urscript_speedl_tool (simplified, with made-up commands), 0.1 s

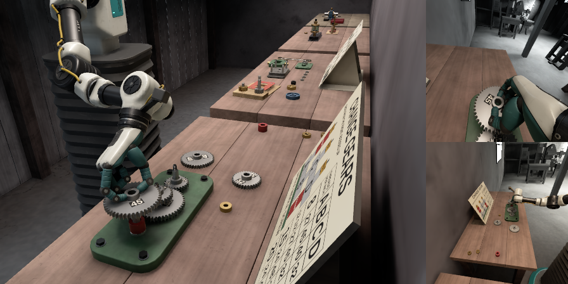R -167 386 553, 30 90 -33, -74 0 -67, 12, tips 17 28 108, 17 66 109, 7 45 63, -10 43 55, -22 42 51. Base. Camera 1354, -1 44 90, 100 3 0

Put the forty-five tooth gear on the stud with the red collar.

speedl(in_tool([-0.021, 0.003, 0.030, 0.00, 0.00, 0.00]), a=5)
rq_move(255)
set_thumb([0.000, 0.000, 0.000])
set_index([0.000, 0.000, 0.000])
set_middle([0.000, 0.000, 0.000])
set_ring([0.000, 0.000, 0.000])
set_little([0.000, 0.000, 0.000])
set_base([0.000, 0.000, 0.00])
